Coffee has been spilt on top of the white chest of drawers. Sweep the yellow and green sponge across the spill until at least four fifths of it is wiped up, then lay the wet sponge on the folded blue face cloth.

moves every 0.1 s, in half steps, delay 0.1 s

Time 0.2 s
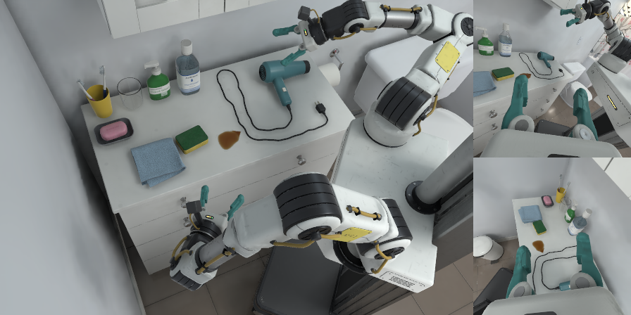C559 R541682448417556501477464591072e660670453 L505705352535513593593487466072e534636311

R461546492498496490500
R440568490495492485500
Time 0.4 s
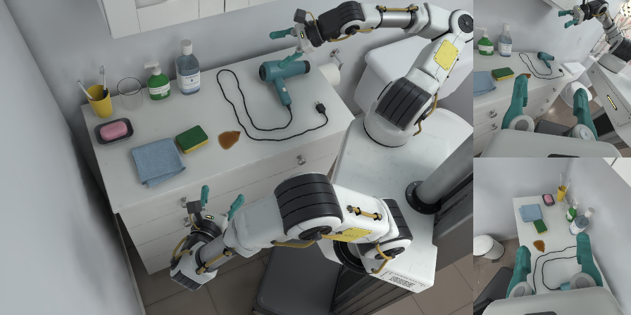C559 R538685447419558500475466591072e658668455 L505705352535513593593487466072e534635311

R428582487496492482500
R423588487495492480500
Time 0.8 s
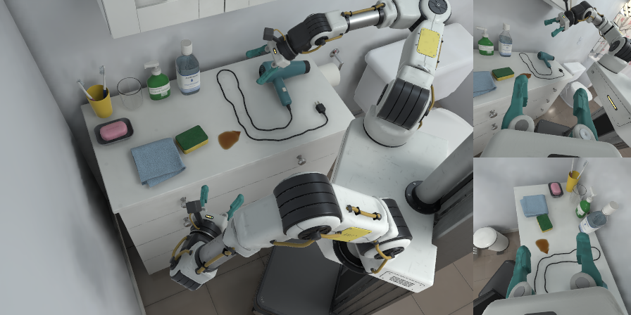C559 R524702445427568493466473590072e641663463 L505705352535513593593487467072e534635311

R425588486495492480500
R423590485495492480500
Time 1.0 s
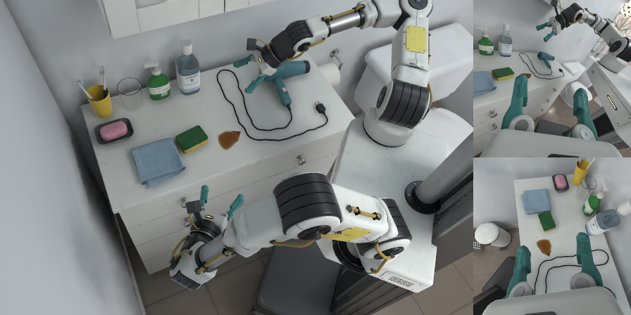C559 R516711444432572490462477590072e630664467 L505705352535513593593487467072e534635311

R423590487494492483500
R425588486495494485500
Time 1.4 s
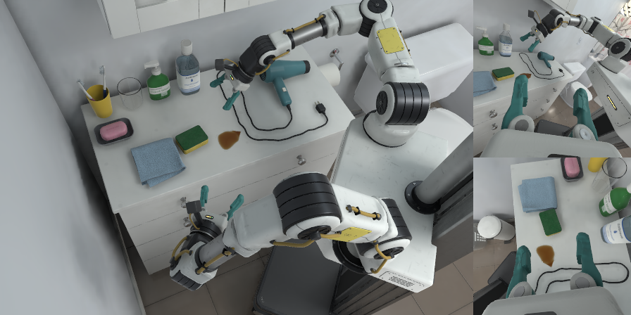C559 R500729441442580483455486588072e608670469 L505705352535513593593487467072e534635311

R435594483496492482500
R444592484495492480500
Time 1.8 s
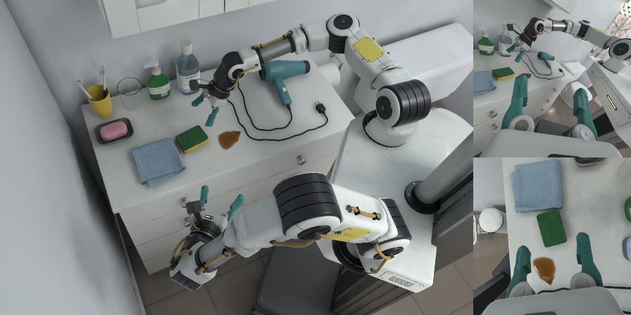C559 R488748438454586477448495586072e589682465 L505705352535513593593487467072e534635311

R487542491498496490500
R496522495
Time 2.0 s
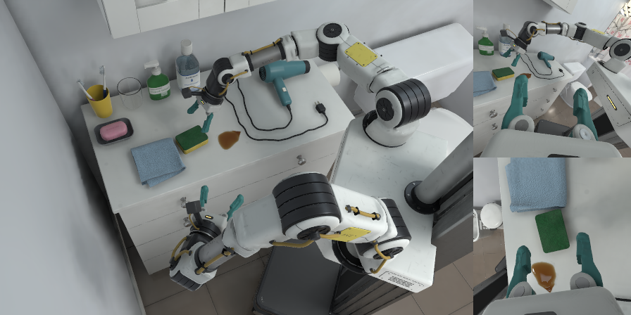C559 R485754437460588475446500584072e583687461 L505705352535513593593487467072e534635311

hold
R502502499
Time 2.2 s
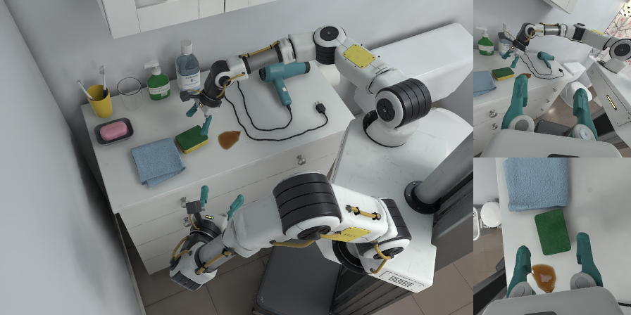C559 R485756437461588475446500584072e581688460 L505705352535513593593487467072e534635311

hold
hold
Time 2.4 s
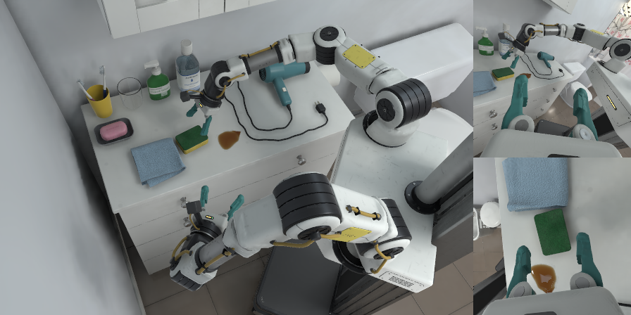C559 R485756437460588475446500584072e581688460 L505705352535513593593487467072e534635311

hold
hold
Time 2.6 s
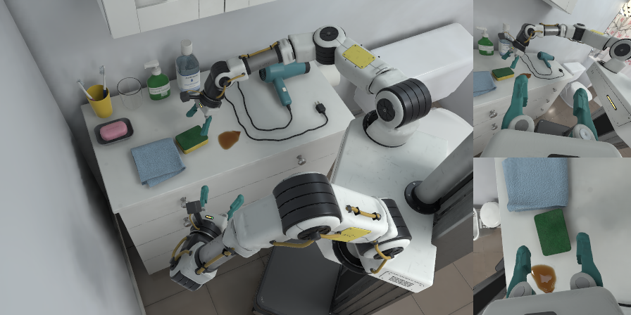C559 R485756437460588475446500584072e580688460 L505705352535513593593487466072e534635311

hold
R504496500
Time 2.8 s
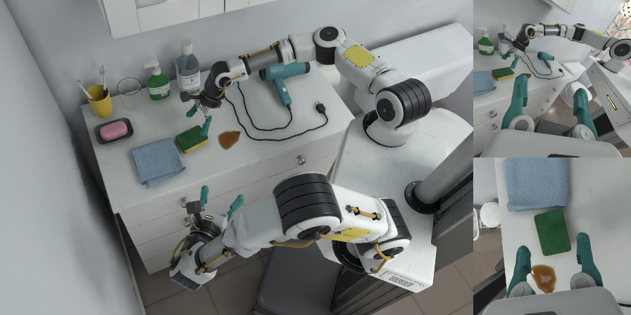C559 R485756437460588475446500584072e581688460 L505705352535513593593487466072e534635311

hold
R504496500
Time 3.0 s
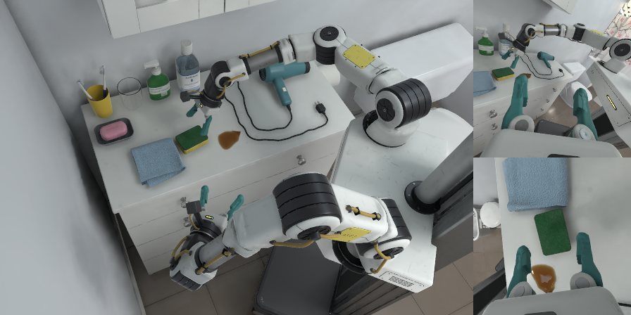C559 R485756437460588475446500584072e581688460 L505705352535513593593487466072e534635311

hold
hold
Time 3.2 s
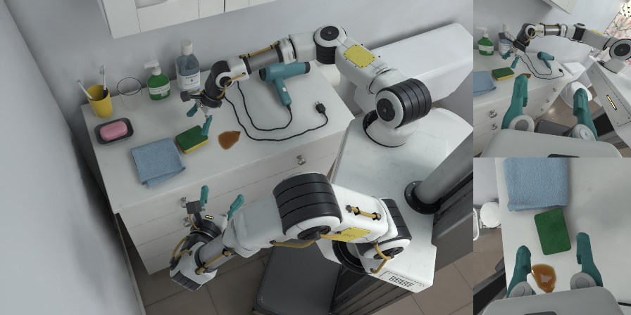C559 R485756437460588475446500584072e581688460 L505705352535513593593487466072e534635311

R502500499
R498510496
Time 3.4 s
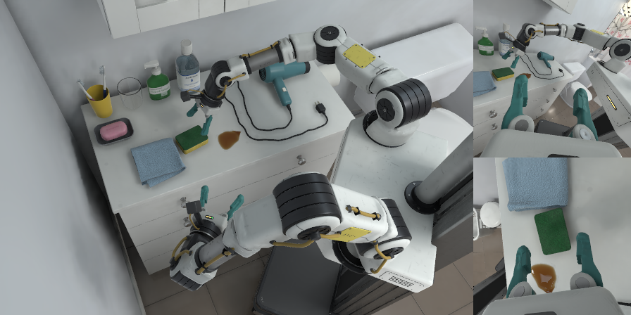C559 R485756437460588475446500584072e581688460 L505705352535513593593487466072e534635311

R495524494
R491540489
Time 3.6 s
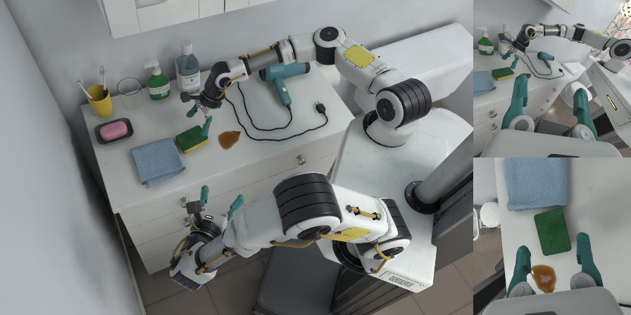C559 R485757436460588475446500584072e581689460 L505705352535513593593487466072e534635311

R488548488
R489548490
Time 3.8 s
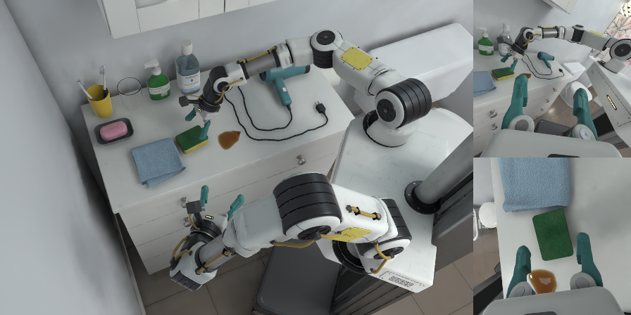C559 R483761435461588475446500584072e579691459 L505705352535513593593487467072e534635311

R490542492
R492536493
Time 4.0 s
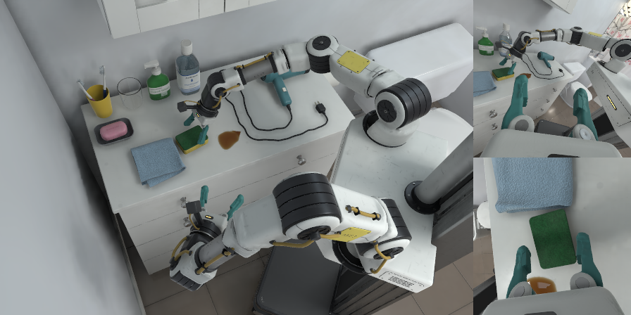C559 R482766435461588475446500584072e577694457 L505705352535513593593487467072e534635311

R493530494501500502462
R496518495
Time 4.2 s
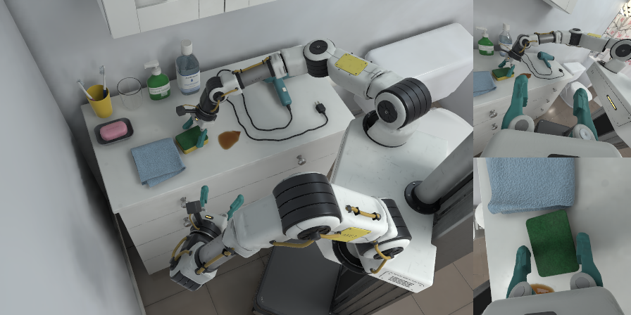C559 R481770434461588475446500584072e575696455 L505705352535513593593487467072e534635311

hold
hold
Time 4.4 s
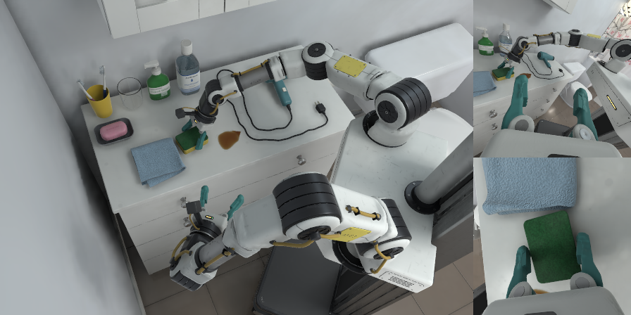C559 R480772433460588475446500584072e574698454 L505705352535513593593487467072e534635311

hold
hold
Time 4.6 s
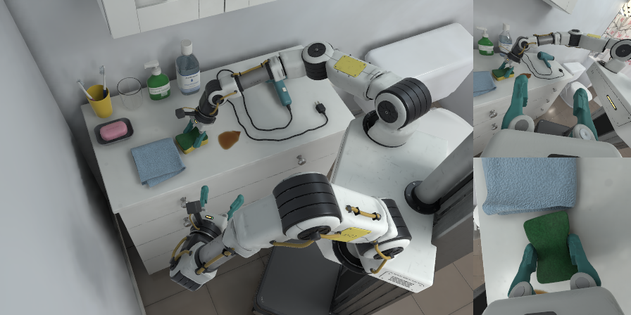C559 R480772433460588475446499584037e574698454 L505705352535513593593487466072e534635311

hold
hold
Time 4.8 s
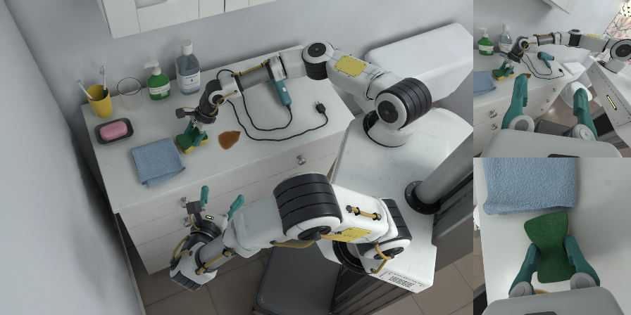C559 R480771433460588475446499584036e574698454 L505705352535513593593487466072e534635311

hold
R504482500500504500500
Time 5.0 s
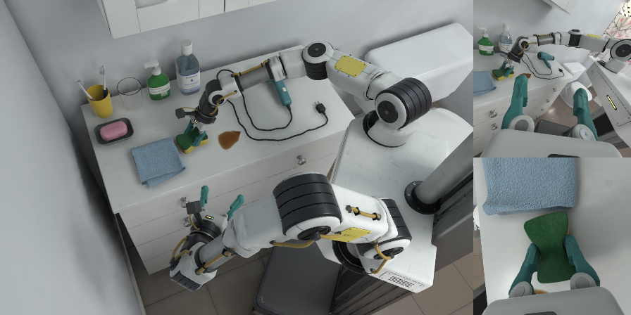C559 R480772433460588475446499584036e574698454 L505705352535513593593487466072e534635311

R504462500500508500500
R509444496500512500500
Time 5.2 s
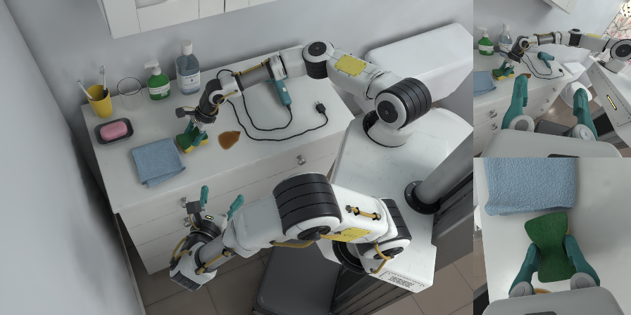C559 R480770433459588476447499585036e575697454 L505705352535513593593487466072e534635311

R515444489500514500500e513464518
R529458476500516500500
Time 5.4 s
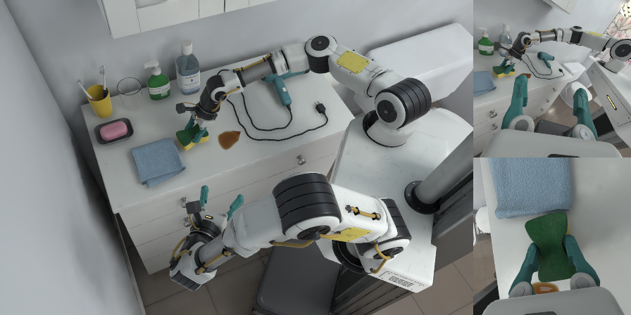C559 R481764433458588477451499587036e576693456 L505705352535513593593487466072e534635311

R542478467497518499500
R549500462497518499500
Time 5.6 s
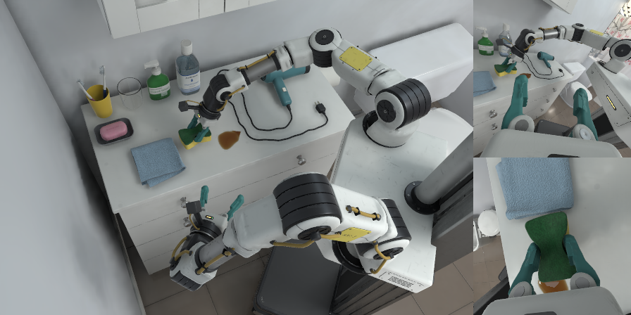C559 R484761430457588480456499590036e578689458 L505705352535513593593487466072e535635311

R549516462500516500500
R543524465500512500500
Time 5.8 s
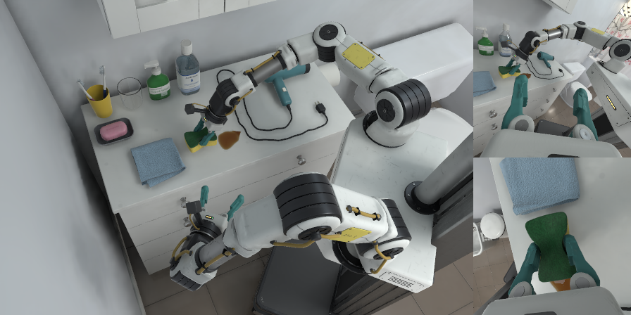C559 R489761427456588482462500593036e580686460 L505705352535513593593487466072e535635311

R537526470500510500500
R523516483
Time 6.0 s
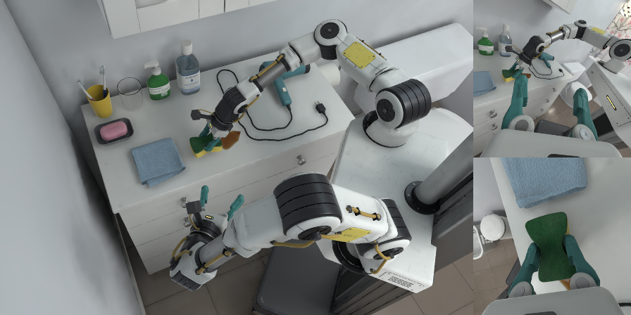C559 R493764423455588484466500594036e581684460 L505705352535513593593487466072e534635311

R510506493
hold
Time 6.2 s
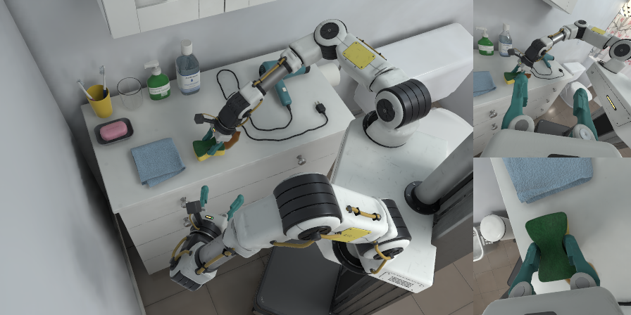C559 R495765422455588485468500595036e581684461 L505705352535513593593487466072e534635311

hold
hold
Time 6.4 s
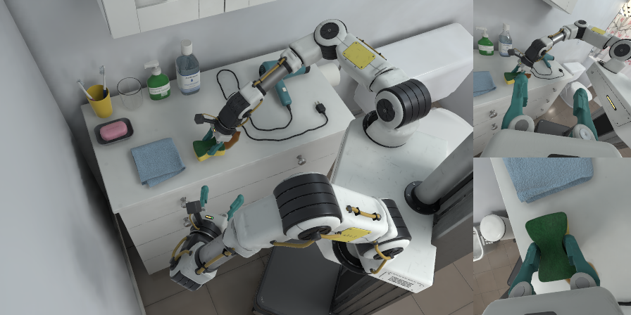C559 R495766422455588485468500595036e581684461 L505705352535513593593487466072e534635311

R507518506
R514534511
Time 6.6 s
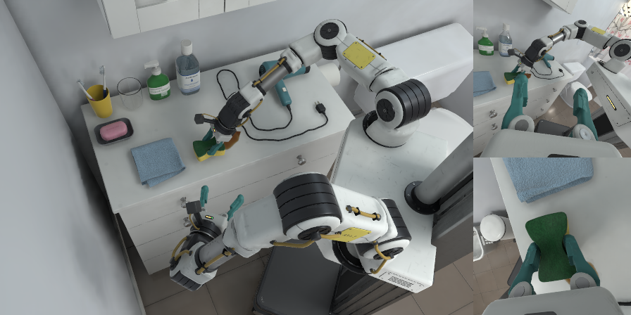C559 R494766422455588485467500595036e581684461 L505705352535513593593487466072e534635311

R523536520
R530524528
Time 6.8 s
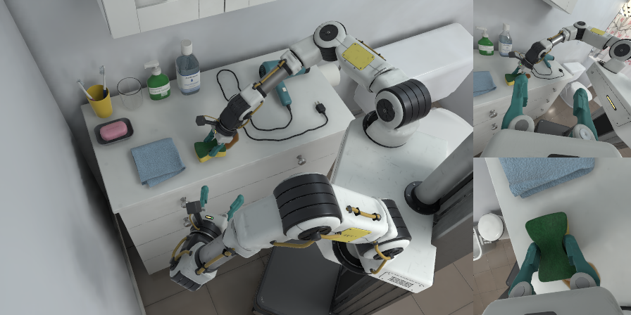C559 R496770423455588485467500595036e581686461 L505705352535513593593487466072e535635311

R542514540e538506520
R550506547e548500524
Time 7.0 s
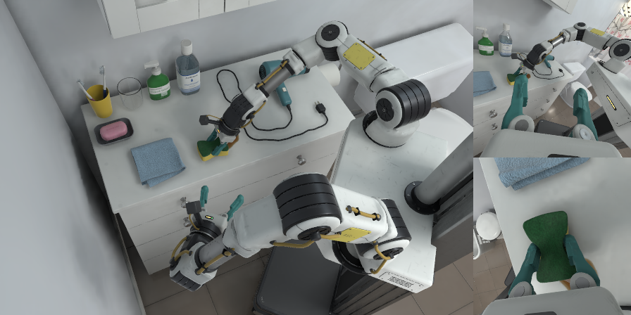C559 R499772426455588485467500594036e584687462 L505705352535513593593487466072e534635311

R555504554
R556502556
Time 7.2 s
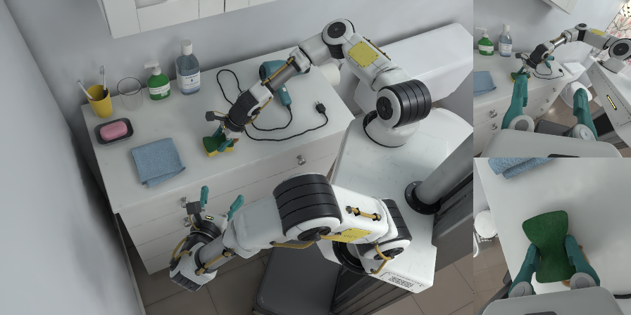C559 R504772431455588485467500595036e588687464 L505705352535513593593487466072e534635311

R551502549
R542502540
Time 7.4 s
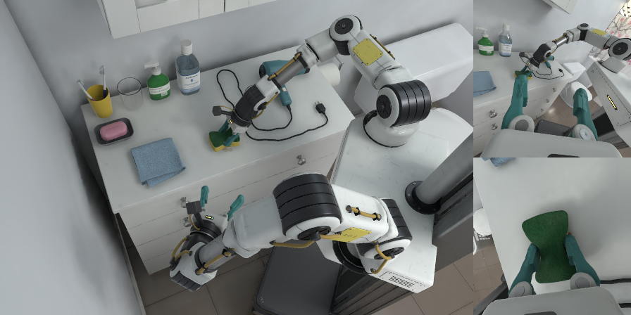C559 R509772436455588485467500595036e594685467 L505705352535513593593487466072e534635311

R514502520
R482502499
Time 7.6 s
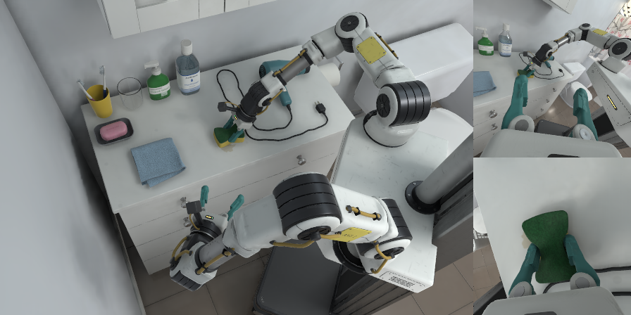C559 R512772440455588485468500595036e598684468 L505705352535513593593487466072e534635311

R455500483
R443500477
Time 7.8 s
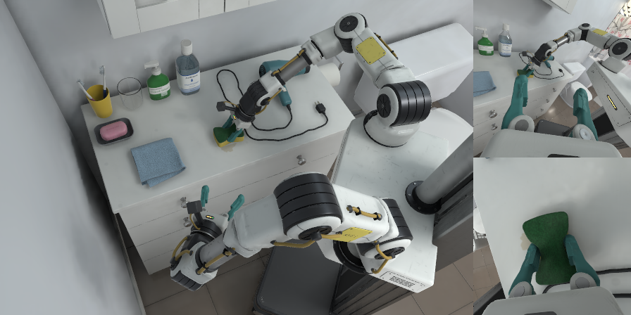C559 R510772439455588485468500595036e597684468 L505705352535513593593487466072e534635311

R448494478
R458484480
